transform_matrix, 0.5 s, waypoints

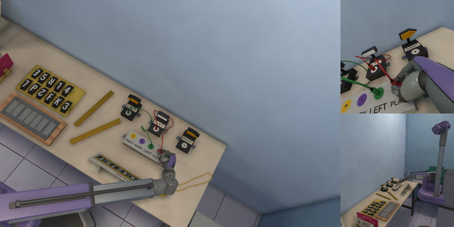R 662 -385 56, 25 81 -53, 88 -42 -21, 0, tips 15 41 121, 16 64 122, 7 33 70, -8 29 64, -17 31 56. Camera 186 -455 1504, 43 8 -90, 48 -86 15
matrix: 0.393 0.884 0.252 0.662 0.417 -0.416 0.808 -0.385 0.820 -0.212 -0.532 0.056; gripper: 0.000; thumb: 0.015 0.041 0.121; index: 0.016 0.064 0.122; middle: 0.007 0.033 0.070; ring: -0.008 0.029 0.064; little: -0.017 0.031 0.056

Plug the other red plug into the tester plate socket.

matrix: 0.398 0.884 0.246 0.661 0.418 -0.414 0.809 -0.384 0.816 -0.219 -0.534 0.048; gripper: 0.001; thumb: 0.016 0.058 0.113; index: 0.018 0.047 0.118; middle: 0.007 0.032 0.070; ring: -0.008 0.029 0.063; little: -0.017 0.031 0.057
